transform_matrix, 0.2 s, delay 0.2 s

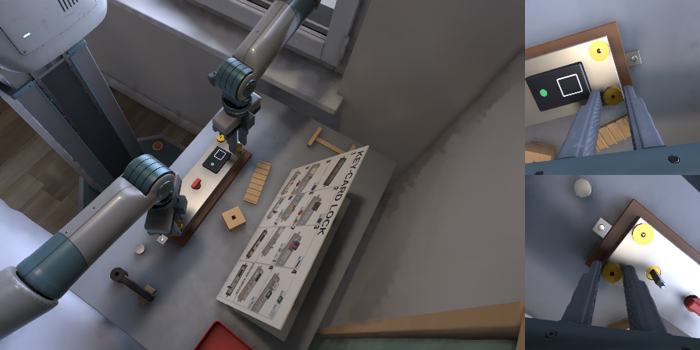R 421 -136 69, 0 0 -100, -48 88 0, 30. L 421 141 77, -1 0 -100, 13 99 0, 30. Base. Camera 704 -259 852, -20 41 -89, 85 52 5
right matrix: -0.879 -0.477 0.002 0.421 -0.477 0.879 -0.001 -0.136 -0.001 -0.001 -1.000 0.069; gripper: 0.030
left matrix: -0.991 0.134 -0.005 0.421 0.134 0.991 -0.002 0.141 0.005 -0.003 -1.000 0.077; gripper: 0.030
base: 0.000 0.000 0.000

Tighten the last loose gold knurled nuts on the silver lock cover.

right matrix: -0.037 -0.999 0.001 0.421 -0.999 0.037 -0.003 -0.136 0.003 -0.001 -1.000 0.069
left matrix: -0.619 -0.785 -0.001 0.421 -0.785 0.619 0.005 0.141 -0.003 0.004 -1.000 0.077
